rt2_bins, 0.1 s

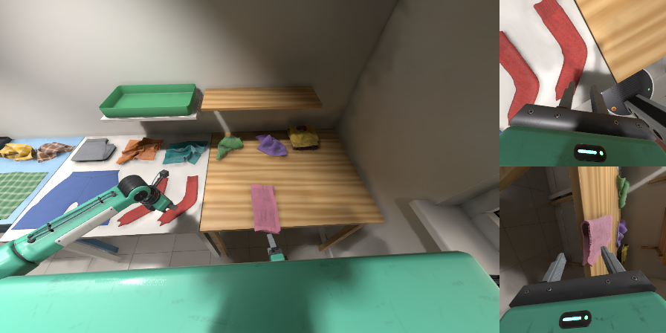R 305 -99 29, 87 10 -48, 48 4 88, 71. L 462 318 123, 18 -17 -97, -65 -76 1, 31. Base. Head -3 52. Camera 128 -3 792, 62 -3 -78, -5 -100 0

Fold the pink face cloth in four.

0 127 127 124 130 119 128 91 128 128 128 128 128 128 184 128 128 128 128 128
